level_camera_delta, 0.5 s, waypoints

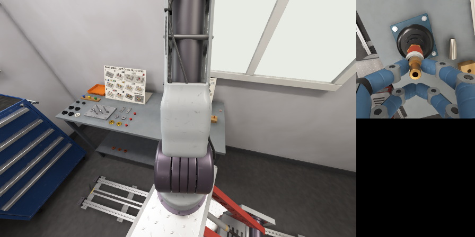R 31 507 577, 0 100 0, 51 0 86, 12, tips 18 -14 146, 18 14 145, -18 5 145, -18 -4 146. Base. Camera 1518, 0 72 69, 100 0 0

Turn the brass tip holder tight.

R493500493500560500488t500528485i500462477m500465474r500536473 B500500500
